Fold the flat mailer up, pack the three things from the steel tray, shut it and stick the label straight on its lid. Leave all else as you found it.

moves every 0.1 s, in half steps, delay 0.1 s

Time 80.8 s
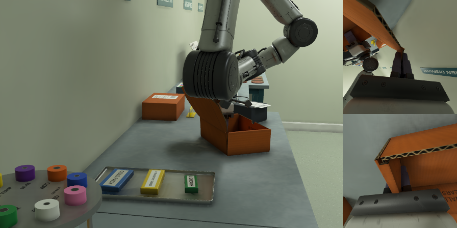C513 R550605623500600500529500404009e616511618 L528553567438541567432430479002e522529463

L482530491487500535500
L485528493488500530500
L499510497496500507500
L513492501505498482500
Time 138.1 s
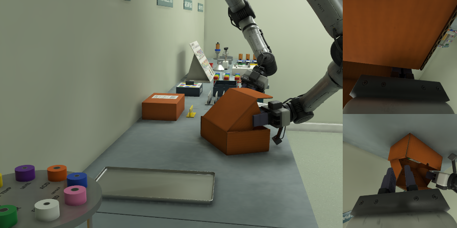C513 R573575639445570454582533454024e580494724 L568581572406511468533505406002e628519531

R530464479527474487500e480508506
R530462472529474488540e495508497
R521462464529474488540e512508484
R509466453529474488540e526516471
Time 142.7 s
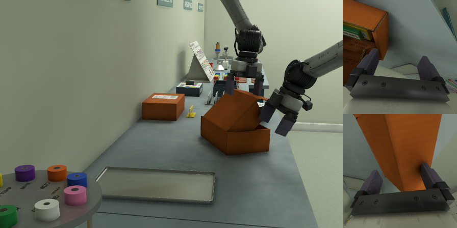C513 R564564597492600497595509529094e585521678 L578584555464593506529518406094e624498488

L478516493518506464500
L479518496516506463500e432518469
L482520503514506466500
L485524509508504479500
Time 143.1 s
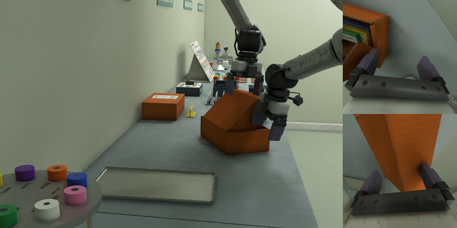C513 R564564597492600497595509529094e585521678 L573587554488597519529522407094e612502483

L490526515
L495524511
L498520503
L500518500
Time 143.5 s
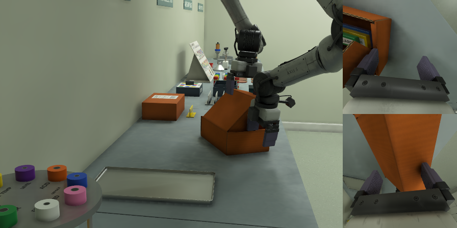C513 R564564597492600497595509529094e585521678 L571592556494597522529523407094e609505485

L501522498
L501522498
hold
hold
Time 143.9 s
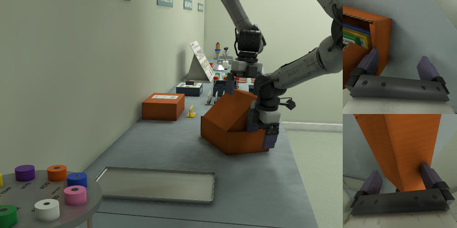C513 R564564596492600497595508529094e585521678 L571593556492596525529526408094e609505484

R510514506
R520528510
R520538510
R508542505
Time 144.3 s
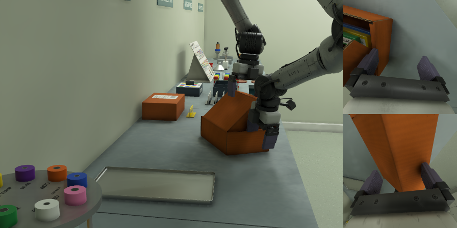C513 R567568597492600497595509529094e585521680 L571593556492596526529527408094e609505484

R496542502500502500500
R487540499
R477536495
R469530492
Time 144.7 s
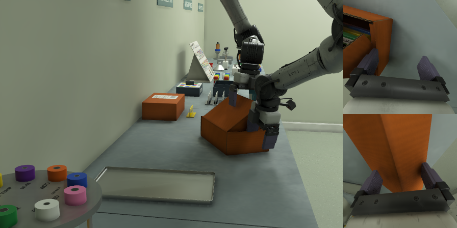C513 R566577597492600497596508528094e582523679 L571593556492596526529527408094e609505484

R463522491
R467516493
R481520497500500504500
R497526501498500506500
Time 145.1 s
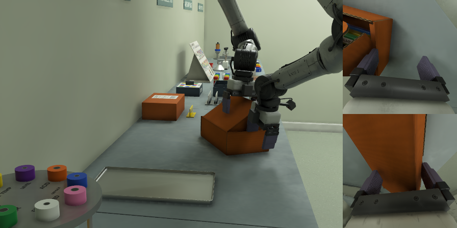C513 R560581595493600497596508528094e579525677 L571593556492596526529527408094e609505484

R507528504498500506500
R513526506
R529518511503500492500
R545504515506500483500
